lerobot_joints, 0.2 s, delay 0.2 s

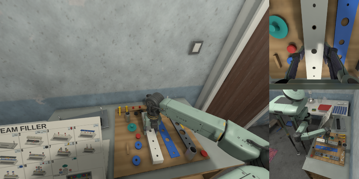R joints 90 99 -88 129 -81 86 40, 561 -159 824, 0 0 -100, -3 -100 0, 52. Torso joints 612. Base. Head -9 34. Camera 244 -13 1361, 82 -12 -55, -15 -99 0
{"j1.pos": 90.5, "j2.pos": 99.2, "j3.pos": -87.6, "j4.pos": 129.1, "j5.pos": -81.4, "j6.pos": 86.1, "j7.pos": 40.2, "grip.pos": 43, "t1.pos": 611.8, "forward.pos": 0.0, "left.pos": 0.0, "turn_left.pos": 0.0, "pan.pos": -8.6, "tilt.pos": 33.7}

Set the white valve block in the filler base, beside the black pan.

{"j1.pos": 90.5, "j2.pos": 100.4, "j3.pos": -85.1, "j4.pos": 128.6, "j5.pos": -78.8, "j6.pos": 87.3, "j7.pos": 40.0, "grip.pos": 33, "t1.pos": 611.9, "forward.pos": -0.1, "left.pos": -0.2, "turn_left.pos": 0.0, "pan.pos": -8.6, "tilt.pos": 33.7}
